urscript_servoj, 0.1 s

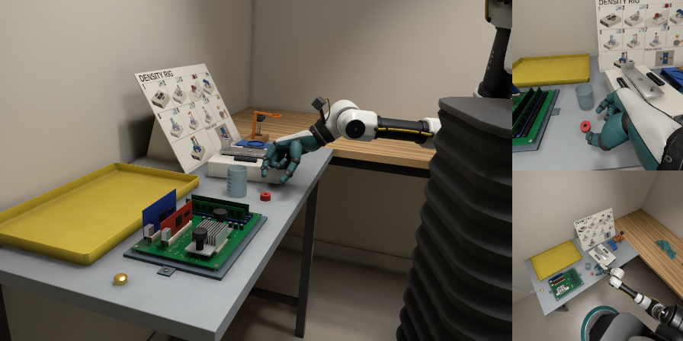R joints -14 20 110 15 -44 58, 437 -290 55, 36 49 -79, 80 -59 0, 26, tips 15 19 125, 15 75 125, 7 43 74, -10 40 66, -22 39 60. Torso joints 418. Base. Camera 426 657 396, 6 -94 -33, -100 -7 4
servoj([-0.2387, 0.3492, 1.9123, 0.2623, -0.7637, 1.0085])
rq_move(187)
set_thumb([0.015, 0.019, 0.125])
set_index([0.015, 0.075, 0.125])
set_middle([0.007, 0.043, 0.074])
set_ring([-0.010, 0.040, 0.066])
set_little([-0.022, 0.039, 0.060])
set_torso([0.418])
set_base([0.000, 0.000, 0.0000])

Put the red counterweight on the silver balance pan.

servoj([-0.2304, 0.3347, 1.8984, 0.2582, -0.7599, 0.9962])
rq_move(186)
set_thumb([0.015, 0.018, 0.125])
set_ring([-0.010, 0.040, 0.065])
set_little([-0.021, 0.039, 0.060])
set_base([0.000, 0.000, 0.0004])
